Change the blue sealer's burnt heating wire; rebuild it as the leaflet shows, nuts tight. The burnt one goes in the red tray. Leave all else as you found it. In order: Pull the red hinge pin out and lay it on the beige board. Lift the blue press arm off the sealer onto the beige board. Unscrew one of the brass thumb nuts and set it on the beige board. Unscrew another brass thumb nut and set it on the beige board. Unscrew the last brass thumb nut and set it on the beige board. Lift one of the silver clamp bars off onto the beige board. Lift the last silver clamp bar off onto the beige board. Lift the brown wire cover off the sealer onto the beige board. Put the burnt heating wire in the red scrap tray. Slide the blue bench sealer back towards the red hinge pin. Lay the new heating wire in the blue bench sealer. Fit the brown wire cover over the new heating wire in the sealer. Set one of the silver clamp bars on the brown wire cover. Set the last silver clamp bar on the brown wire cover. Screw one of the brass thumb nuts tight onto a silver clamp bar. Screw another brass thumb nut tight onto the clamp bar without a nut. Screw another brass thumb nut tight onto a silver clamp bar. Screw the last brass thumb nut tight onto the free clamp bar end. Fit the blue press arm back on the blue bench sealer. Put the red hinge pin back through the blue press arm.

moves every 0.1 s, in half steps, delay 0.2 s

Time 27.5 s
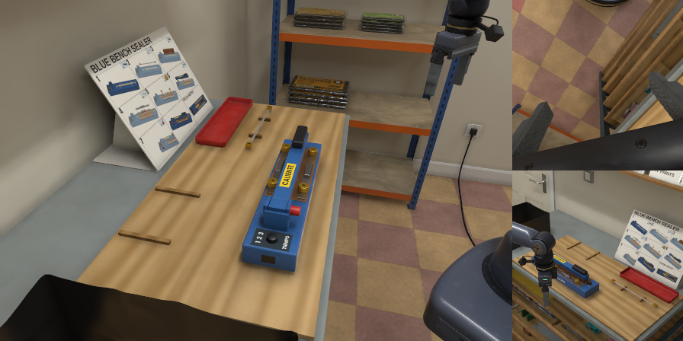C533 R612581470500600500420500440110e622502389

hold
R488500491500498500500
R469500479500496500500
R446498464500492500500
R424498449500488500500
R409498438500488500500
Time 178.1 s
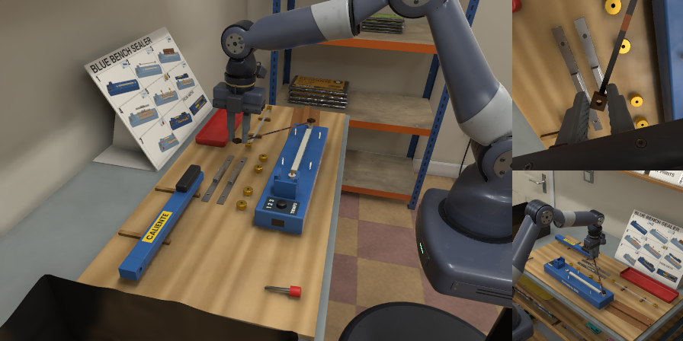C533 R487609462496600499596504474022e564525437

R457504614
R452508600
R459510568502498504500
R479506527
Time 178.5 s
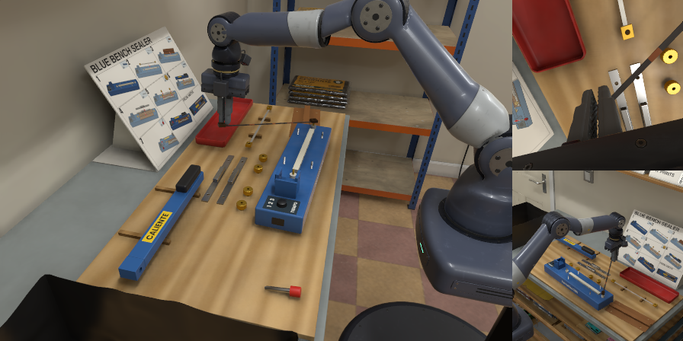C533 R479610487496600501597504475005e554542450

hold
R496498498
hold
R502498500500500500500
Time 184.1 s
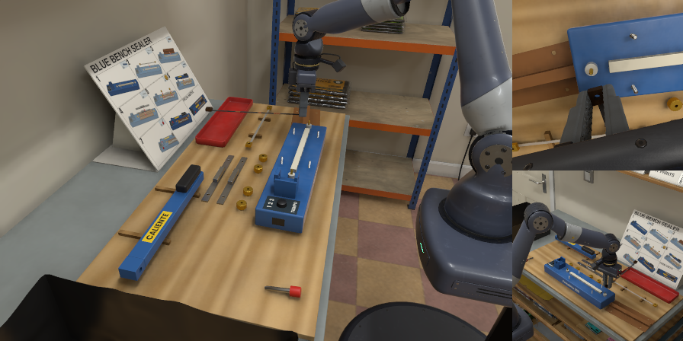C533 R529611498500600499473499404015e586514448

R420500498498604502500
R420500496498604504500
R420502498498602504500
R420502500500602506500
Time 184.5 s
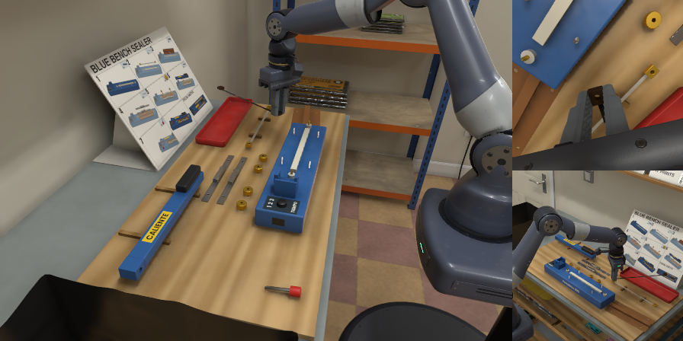C533 R512611497497600498414497449015e575521451

R420506498500598506500
R418508498500572504500
R414512498500544502500
R410514496500522502500
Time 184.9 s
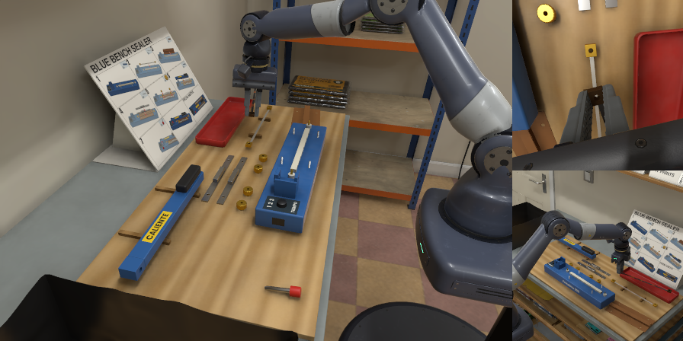C533 R493612497494600501401494515015e565531452

R414516498
R432514497
R454510498
R478502499
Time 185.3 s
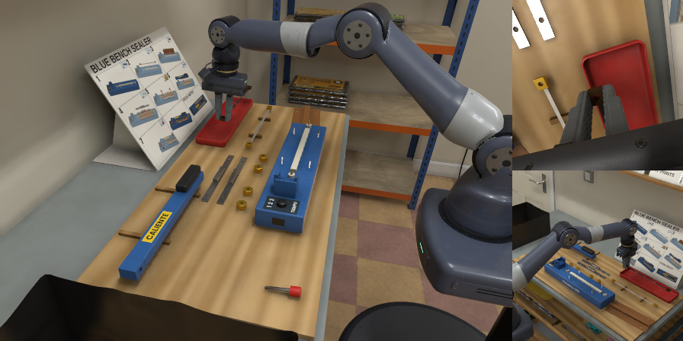C533 R475616497494600501403494525015e552549454

hold
hold
R502498500
R502502500
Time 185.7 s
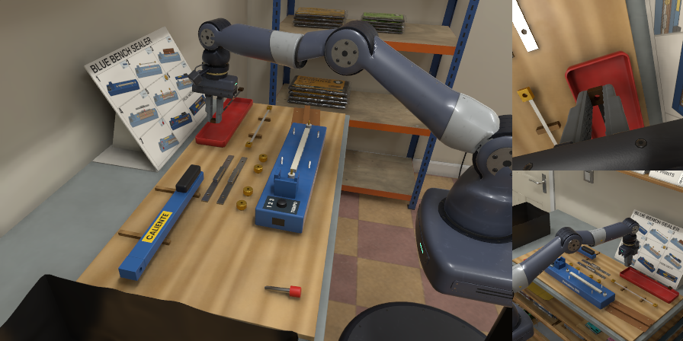C533 R472616497493600501403493525015e550553455

R504522502
R506542504502500498500
R506552502
R502550500
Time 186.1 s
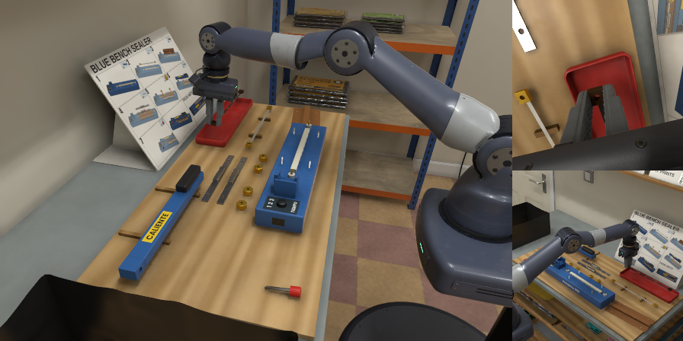C533 R472621497494600501403494525015e549554455

R502540500
R502528500
R502514500
hold
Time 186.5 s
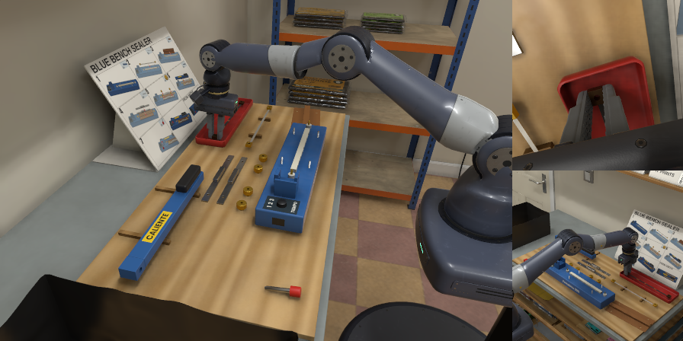C533 R473631497494600502403494525015e548557455

hold
hold
R502498500498500500510
hold
hold
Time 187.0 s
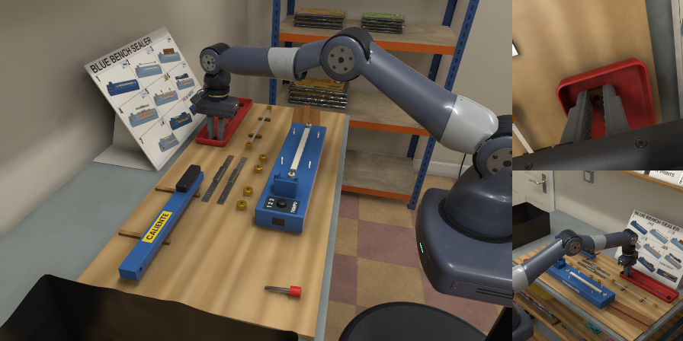C533 R472631497494600502403494525017e548557456

hold
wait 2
R502476498
R502450498500494500500
R504422498500462500500
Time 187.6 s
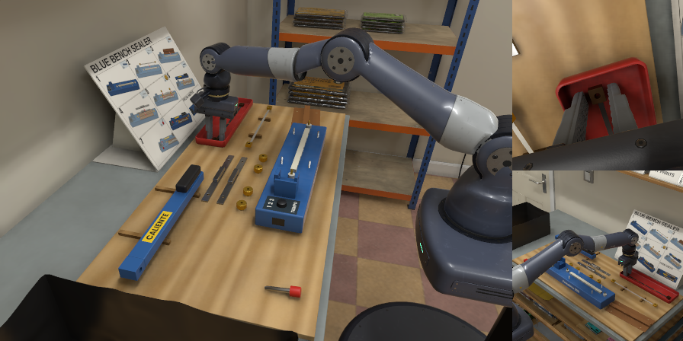C533 R472631497495600501403495525025e548557456

R508404492500426498540
R519402469500408498540
R534416444500400498538
R549444424500398498500
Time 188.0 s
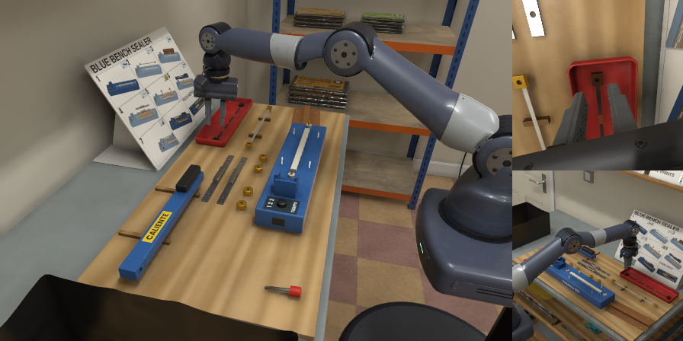C533 R473613496495600499401495487032e551550454

R556476409500400498500
R558494401502400500500
R560496401502398500500
R564498399502396498500
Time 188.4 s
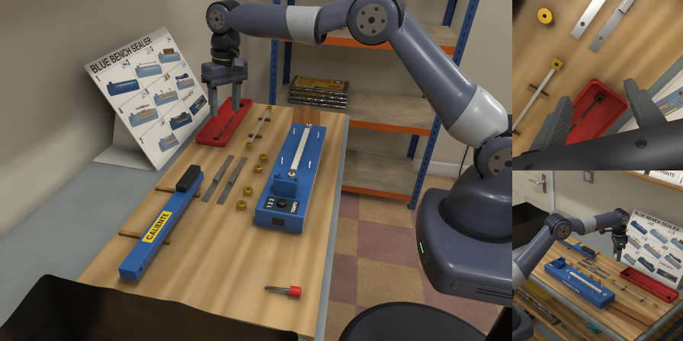C533 R484604478498600497438496422065e562529442

R564498401502396498500
R562498401500398500500
R562498401500396500500
R562498399502396500500
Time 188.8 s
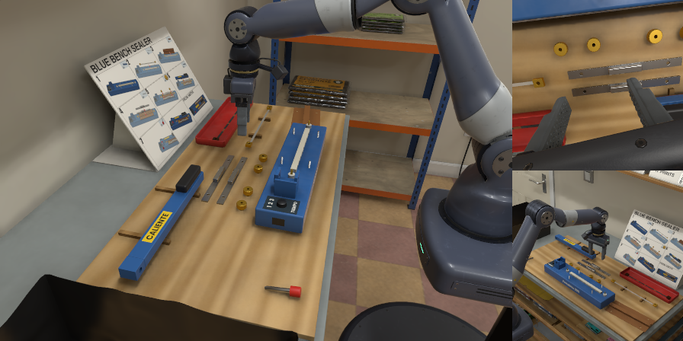C533 R497604456500600498512498401065e574515430

R560498401502398500500
R558498405500402500500
R554498413500410500500
R543498432500438500500
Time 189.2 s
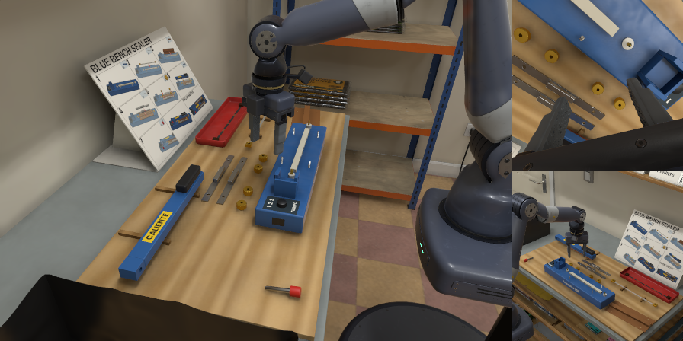C533 R511604431500600500584500445065e586508420

R528498455498470500500
R515498477498488500500
R506498494
hold
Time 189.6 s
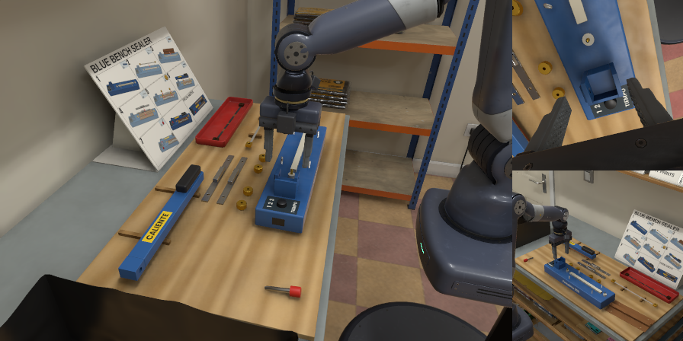C533 R517603420500600500596500474065e592505416

hold
hold
R500516500
R500534500
R500540500
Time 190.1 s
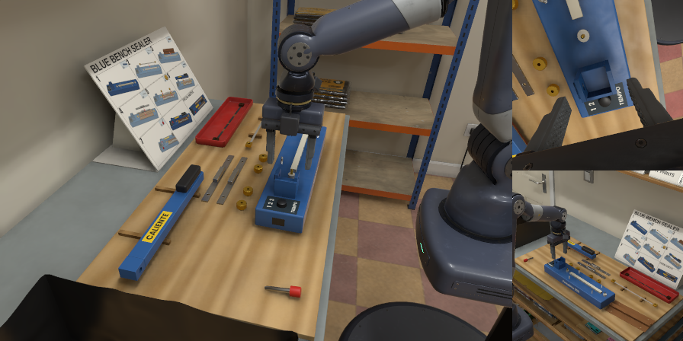C533 R517604420500600500597500474065e591505416

R498538500
R498532500
R500524502
R502514502
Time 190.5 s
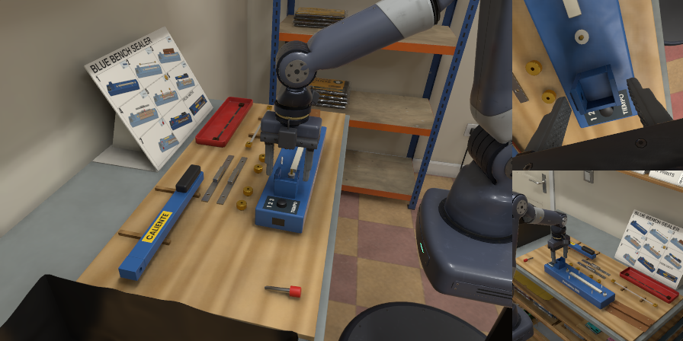C533 R517612420500600500597500474065e586507417

hold
hold
R502498500500500500470
hold
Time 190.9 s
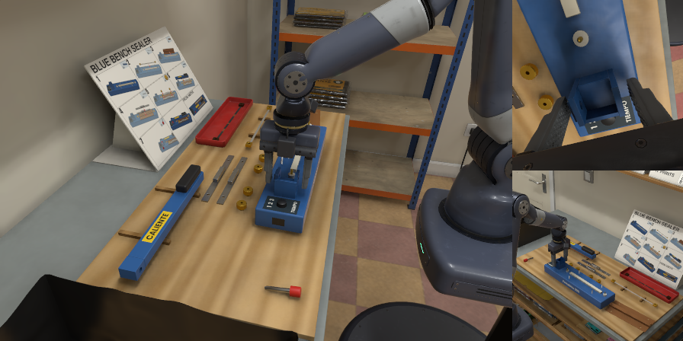C533 R517615420500600500597500474065e585508417

hold
R500498502
hold
hold
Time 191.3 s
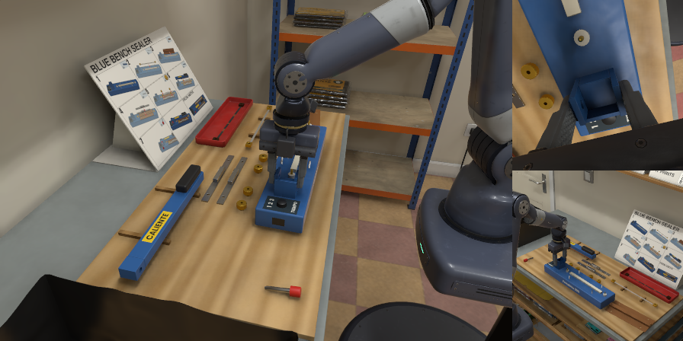C533 R517615420500600500597500474049e585508417

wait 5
R499498484
R497498468
R492498450
R487498441
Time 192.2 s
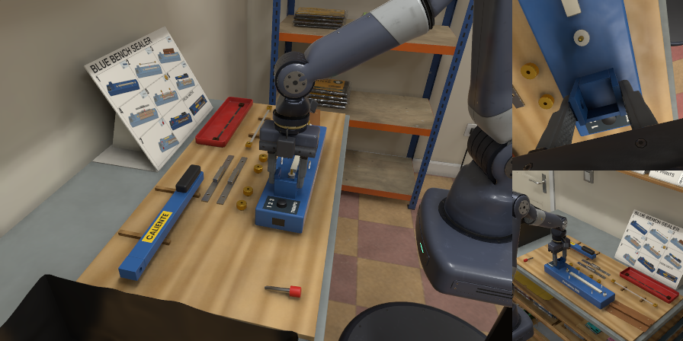C533 R516615418500600501597500474048e585508416

R487498441496498500500
R487498441
R487498441498498500500
R487498443
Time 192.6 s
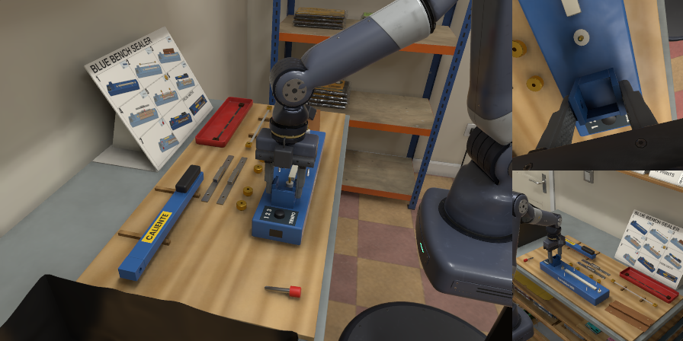C533 R514615408500600501597500475049e583509412

R489498442
R490498448
R490498454
R492498460
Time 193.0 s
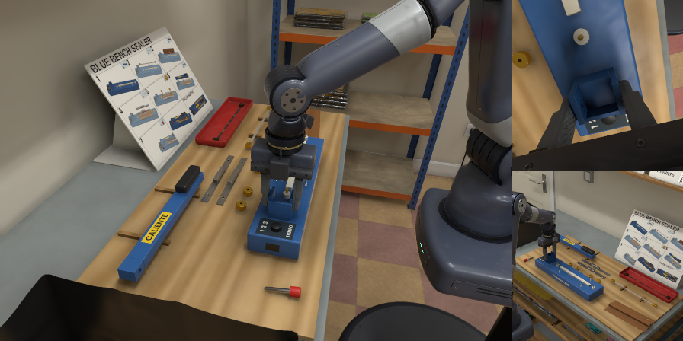C533 R512615399500600501597500475048e581510409

R495498472
hold
hold
hold
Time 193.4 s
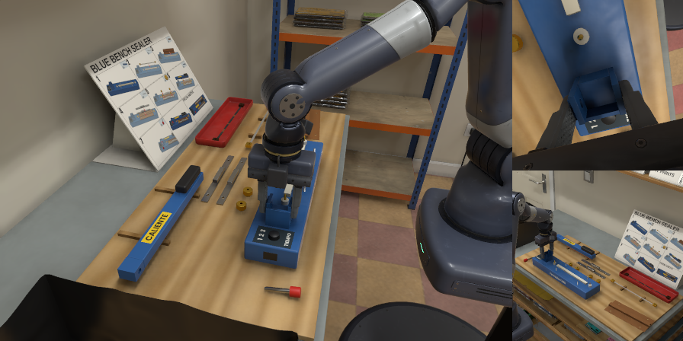C533 R511615395500600501597500475049e580510407

R500498494498498500515
R500498498
R502500502
hold
hold
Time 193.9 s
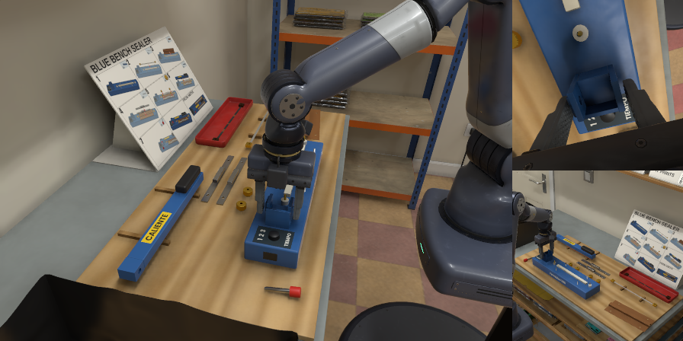C533 R511615395500600500597500476064e581510407

hold
hold
hold
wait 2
R502498504
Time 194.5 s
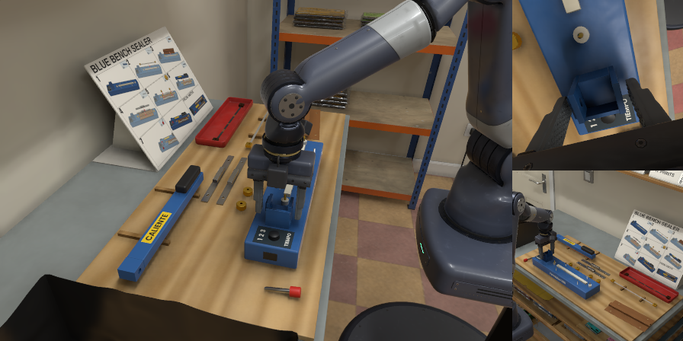C533 R511615395500600500597500476064e580510407

hold
hold
hold
R502476502
R502452506
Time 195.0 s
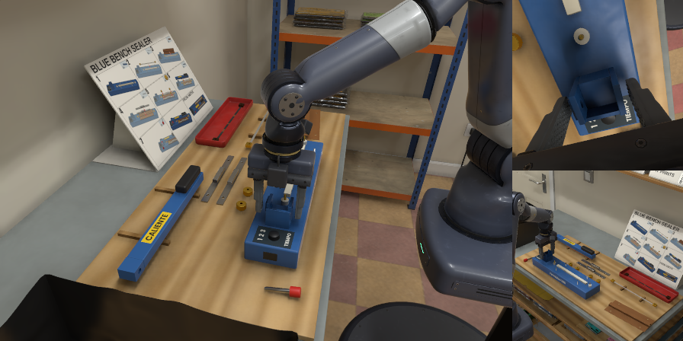C533 R511615395500600500597500476064e581510407

R510448534
R515460559500500500468
R515478563
R512496550
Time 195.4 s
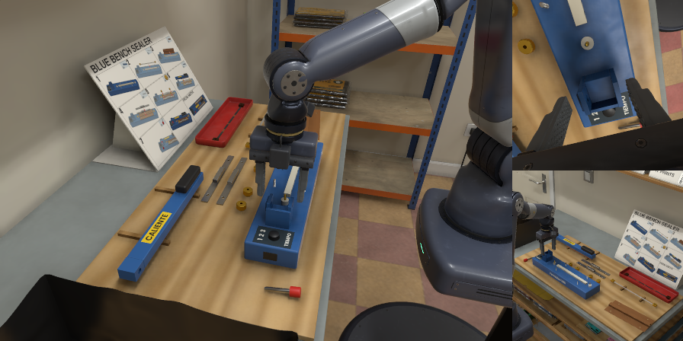C533 R513606402500600500597500476058e587507411

R507504528
R504502510
hold
hold
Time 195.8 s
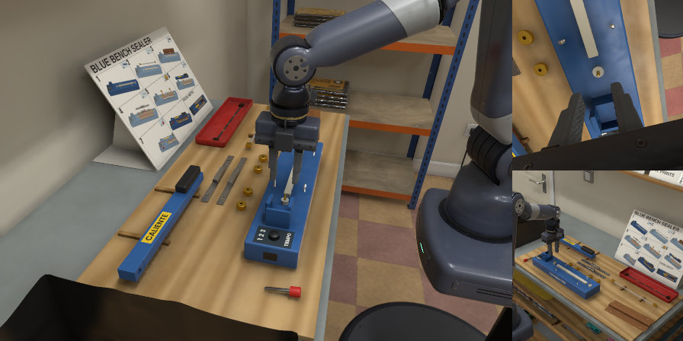C533 R514606409500600500597500476032e588506413

R495500522
R490502548
R483504577
R476504595
R475506609
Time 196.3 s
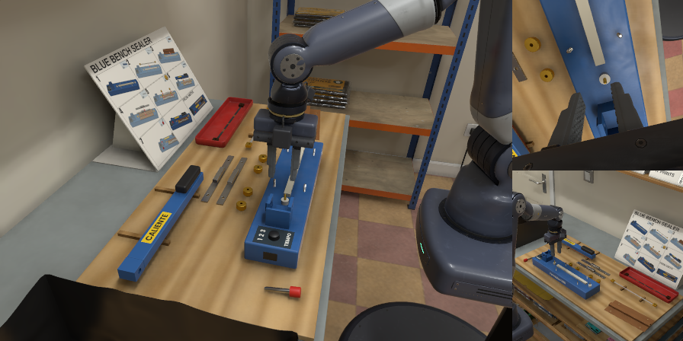C533 R512606418500600500597500476032e586507416

R475508613
R473508615
R473506613
R473506613
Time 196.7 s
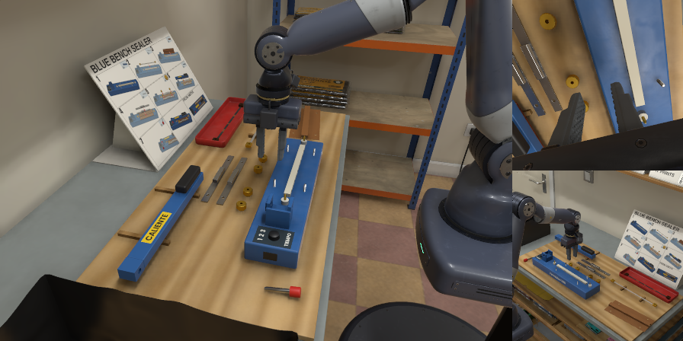C533 R507608440500600500597500476032e579511425

R473506613
R475508613
R475508611
R475514605
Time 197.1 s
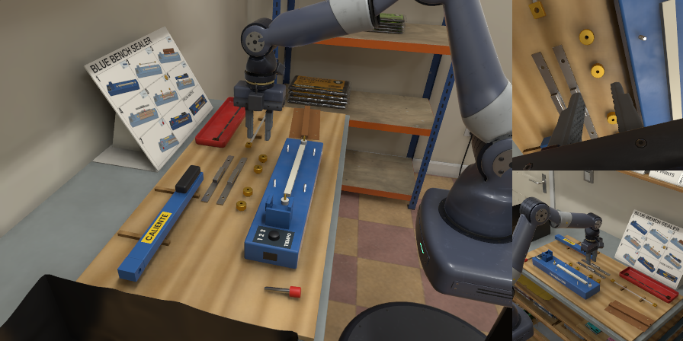C533 R501609465500600500597500476032e572518437

R480522591
R489532559
R495536526
R498524506
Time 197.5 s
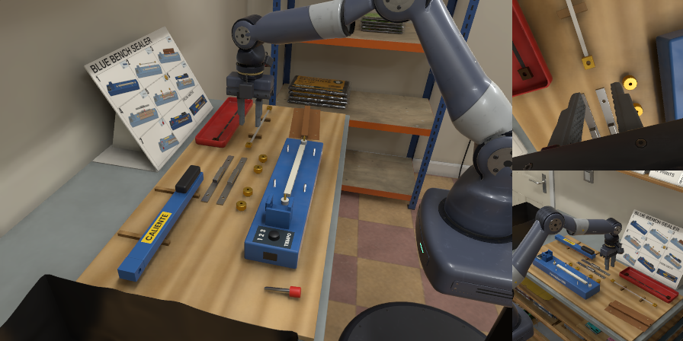C533 R496613486500600500597500476032e565528447

hold
hold
hold
R502498500
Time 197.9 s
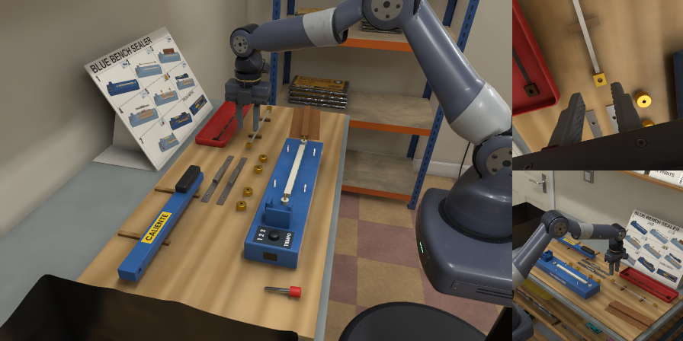C533 R496618488500600500597500476032e564529448

hold
hold
R502498498
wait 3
R504516500
R504534500
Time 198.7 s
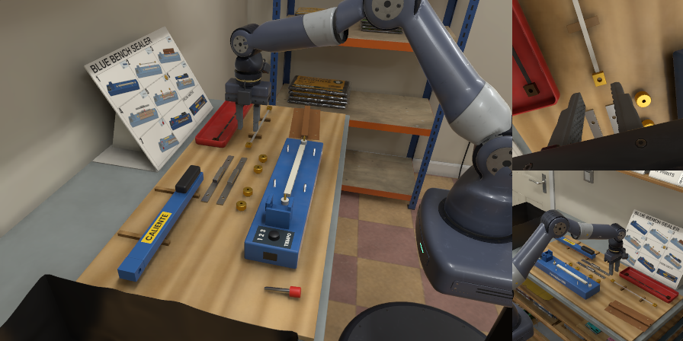C533 R496618488500600500597500476032e564529448

R504544498
R504542498
R504534498
R504524500
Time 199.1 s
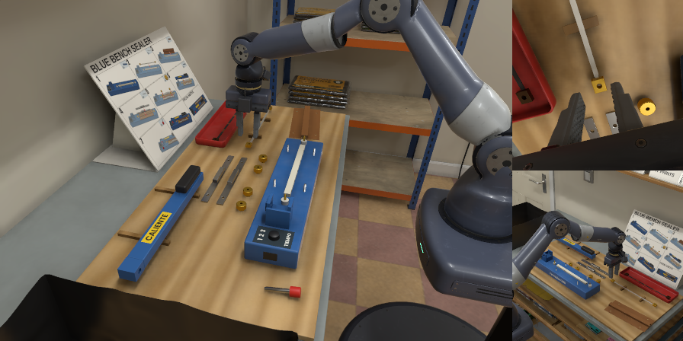C533 R496625487500600500597500476032e562532449

R504514500
hold
hold
R502496500500500500476
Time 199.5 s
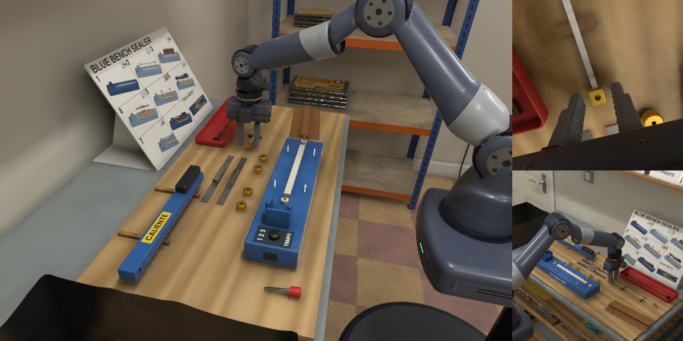C533 R496630487500600500597500476032e561533450

hold
hold
hold
hold
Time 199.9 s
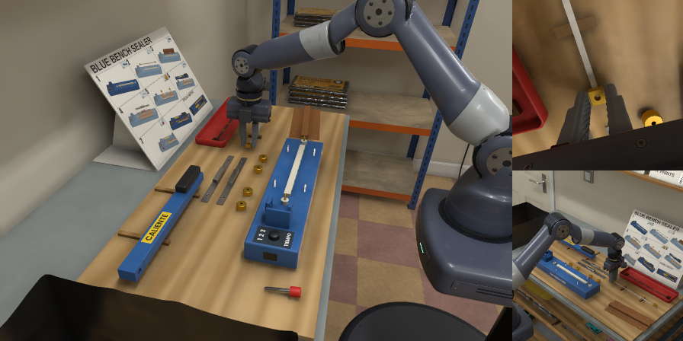C533 R496630488500600500597500476015e561533450

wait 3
R502480500
R502456498
R503430488
R507418470
